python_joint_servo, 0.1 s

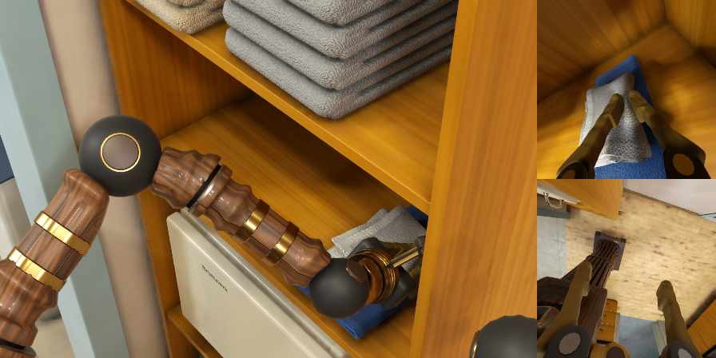R joints 169 19 25 107 -23 -71 31, 388 -195 1400, 0 0 -100, 0 -100 0, 100. L joints 124 14 48 99 52 60 92, 639 109 1285, 85 15 -51, -1 -95 -30, 8. Torso joints 614. Camera 27 -363 2137, 45 58 -68, 77 -63 -4
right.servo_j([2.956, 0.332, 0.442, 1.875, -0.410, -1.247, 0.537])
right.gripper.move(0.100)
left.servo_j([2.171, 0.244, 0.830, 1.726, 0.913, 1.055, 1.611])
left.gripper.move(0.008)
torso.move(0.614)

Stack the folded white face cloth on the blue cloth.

left.servo_j([2.160, 0.228, 0.834, 1.717, 0.911, 1.060, 1.619])
left.gripper.move(0.007)
